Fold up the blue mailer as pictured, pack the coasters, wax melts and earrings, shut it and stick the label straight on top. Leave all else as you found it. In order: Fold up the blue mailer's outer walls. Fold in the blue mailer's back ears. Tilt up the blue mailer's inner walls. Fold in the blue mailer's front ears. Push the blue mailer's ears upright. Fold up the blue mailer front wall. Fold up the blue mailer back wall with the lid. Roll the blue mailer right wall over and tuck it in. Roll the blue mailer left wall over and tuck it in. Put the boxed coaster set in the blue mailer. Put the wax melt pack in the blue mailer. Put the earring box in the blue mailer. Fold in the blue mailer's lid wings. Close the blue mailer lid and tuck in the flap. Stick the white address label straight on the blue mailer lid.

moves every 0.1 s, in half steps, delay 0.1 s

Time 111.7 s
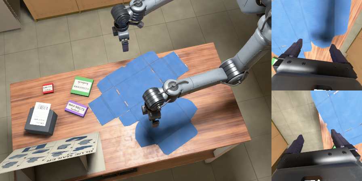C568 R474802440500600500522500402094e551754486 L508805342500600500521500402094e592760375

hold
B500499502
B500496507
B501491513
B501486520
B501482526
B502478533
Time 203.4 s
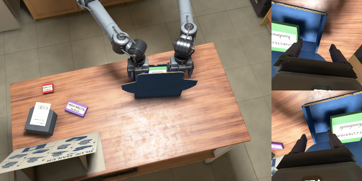C568 R493813394500599483600501505072e435752469 L543813396502599483600499504093e546761495

hold
R506508499 L499506498
R506530499 L499528498
R504552500 L496552498
R504572500 L496572498e542500493
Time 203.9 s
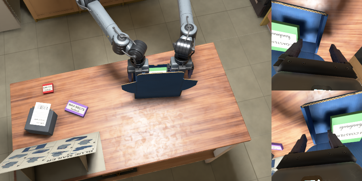C568 R493816394500599483600501504072e435751468 L543816396501599483600500505093e547761495

R504580500 L497580499e545498489
R506574499 L497574499e532498487
R504556500 L497556499e517498490
R504532500 L496532498498502501500e506500494
R503514498 L501514497e502500499
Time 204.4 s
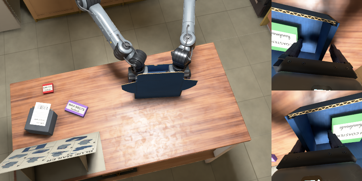C568 R492836394500599483600501504072e436748464 L543835396501599483600500505093e557761492

R498502497 L506504499
R492500498 L511498498
R487498498 L513496502
R488498500 L511496503
L507498500
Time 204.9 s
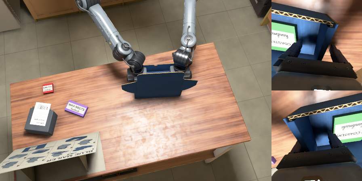C568 R491837393501599483600500505072e436749464 L545837396501598482600500504094e557761492

hold
hold
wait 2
L500498500
hold
hold
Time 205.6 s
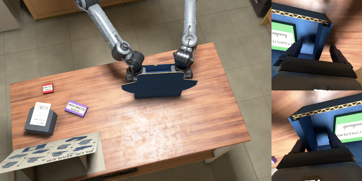C568 R490837393501599483600500505072e435749464 L545837396501598482600500504094e557761492

hold
R500482500 L500484500
R500462500 L500462500
R500436500 L500434500
R501414502498500501500 L502414503
R502412515495500503500 L506406513493502500500
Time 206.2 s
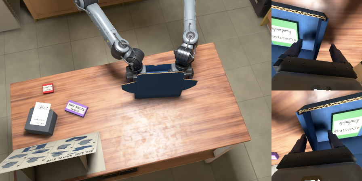C568 R490829393501598483600500505072e433751467 L545828396501598482600500504094e553761494

R505424535490500504500 L509410530484504501500
R513446563484500505500 L516422549474508500500
R518464583478500506500 L518436557467510499500
R523476594475500506500 L516454549471508499500
R521482588477500505500 L508470532479506501500
